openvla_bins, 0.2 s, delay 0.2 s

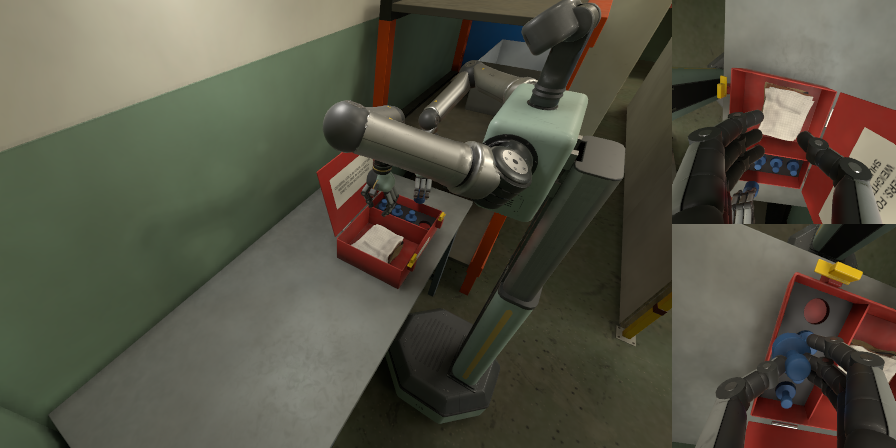R 369 -143 1356, 4 77 64, -21 63 -75, 13, tips 0 -4 142, 23 34 146, 0 27 147, -23 34 146. L 144 -63 1081, 0 73 69, -89 -31 33, 39, tips 0 24 145, 23 -31 147, 0 -33 146, -23 -30 146. Base. Camera 1016, -1 -73 -69

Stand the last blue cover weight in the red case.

131 135 123 129 145 144 0 128 128 128 128 128 128 128 128 128 128 128 128 128 128 128 128 128 128 79 128 128 128 128 128 128 128 128 128 128 128 128 128 128 128
